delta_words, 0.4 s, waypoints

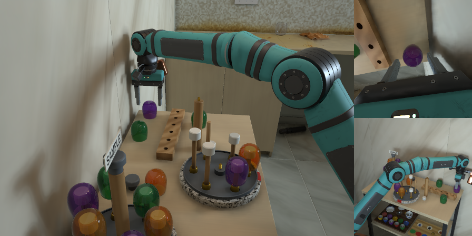R -104 474 1008, 0 100 0, -99 0 10, 71. Camera 1316, 0 47 88, 100 0 0

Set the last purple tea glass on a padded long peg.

R down 29 tipaway 0 close 18
